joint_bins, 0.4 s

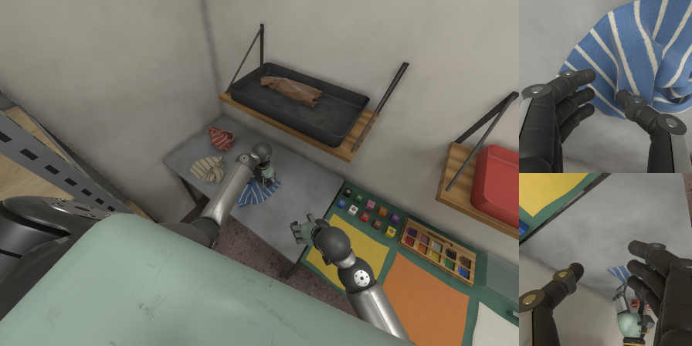R joints -6 21 -39 126 -11 -79 -79, 406 -38 150, 45 20 -87, -67 72 -18, 49, tips 0 -35 145, 23 34 147, 0 33 146, -23 33 146. L joints 17 0 0 79 -27 -90 -43, 578 200 62, 11 0 -99, -34 94 -4, 24, tips 0 21 145, 23 -20 146, 0 -20 146, -23 -19 146. Torso joints 838. Base. Head 23 54. Camera 119 29 814, 54 22 -81, 39 -92 0

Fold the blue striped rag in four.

128 129 127 129 129 128 129 100 128 128 128 128 128 128 128 128 128 128 128 128 167 122 110 60 158 136 152 49 128 128 128 128 128 128 128 128 128 128 128 128 128 128 128 128 128 128
